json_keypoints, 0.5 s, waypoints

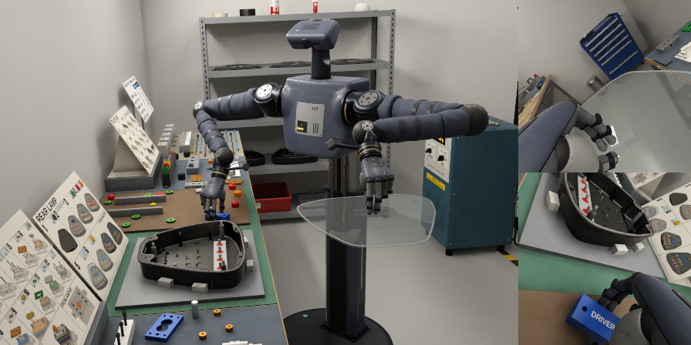R 372 -242 31, 0 0 -100, 96 30 0, 44, tips 15 17 124, 24 76 125, 6 77 125, -10 40 66, -21 39 60. L 429 446 233, 13 14 -98, -68 -71 -19, 7, tips 16 -36 124, 24 -58 125, 7 -57 126, -10 -43 56, -22 -42 51. Base. Camera 1560 1123 734, -69 -66 -29, -68 73 -4
{"right": {"points": [371.7, -242.6, 151.4, 340.9, -251.6, 31.3, 402.4, -232.6, 31.4], "thumb": [15.3, 17.3, 124.0], "index": [23.7, 76.4, 125.3], "middle": [6.2, 77.0, 125.1], "ring": [-9.7, 39.8, 66.2], "little": [-21.0, 39.4, 59.5]}, "left": {"points": [414.1, 430.0, 351.3, 420.2, 436.8, 230.9, 438.5, 455.8, 235.9], "thumb": [16.2, -35.6, 124.1], "index": [24.2, -57.8, 125.5], "middle": [6.9, -57.2, 125.7], "ring": [-9.9, -43.2, 55.7], "little": [-21.7, -41.6, 51.2]}, "base": [0.0, 0.0, 0.000]}

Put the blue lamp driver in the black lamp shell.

{"right": {"points": [371.8, -241.7, 151.5, 346.6, -249.5, 31.7, 395.0, -234.6, 31.3], "thumb": [15.4, 24.2, 124.1], "index": [23.7, 68.2, 125.3], "middle": [6.2, 68.8, 125.1], "ring": [-9.8, 39.7, 65.7], "little": [-21.5, 39.6, 59.5]}, "left": {"points": [413.3, 429.5, 353.1, 422.0, 438.8, 233.4, 435.7, 453.0, 237.2], "thumb": [17.5, -55.1, 117.1], "index": [22.4, -49.1, 122.3], "middle": [5.8, -47.1, 120.7], "ring": [-10.0, -43.5, 55.4], "little": [-21.0, -40.8, 51.9]}, "base": [0.0, 0.0, 0.001]}
